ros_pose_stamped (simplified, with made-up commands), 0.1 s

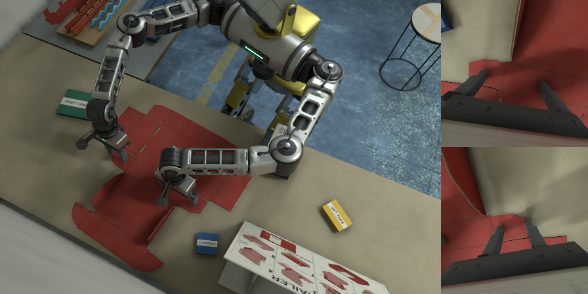R 610 -145 16, 16 11 -98, 19 -98 -8, 47. L 564 95 16, 9 2 -100, 19 -98 0, 109. Base. Camera 696 413 990, -31 -30 -90, -68 73 -1
right_pose: {position: {x: 0.6096, y: -0.1453, z: 0.0161}, orientation: {x: -0.991, y: -0.092, z: -0.083, w: 0.049}}
right_gripper: {position: 0.0466}
left_pose: {position: {x: 0.5643, y: 0.0954, z: 0.0156}, orientation: {x: -0.994, y: -0.095, z: -0.045, w: 0.006}}
left_gripper: {position: 0.1091}
base: {forward: 0.0000, left: 0.0000, turn_left: 0.000}

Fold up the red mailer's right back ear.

right_pose: {position: {x: 0.6092, y: -0.1404, z: 0.0166}, orientation: {x: -0.991, y: -0.093, z: -0.082, w: 0.050}}
right_gripper: {position: 0.0462}
left_pose: {position: {x: 0.5637, y: 0.0956, z: 0.0053}, orientation: {x: -0.995, y: -0.093, z: -0.042, w: 0.019}}
left_gripper: {position: 0.1100}
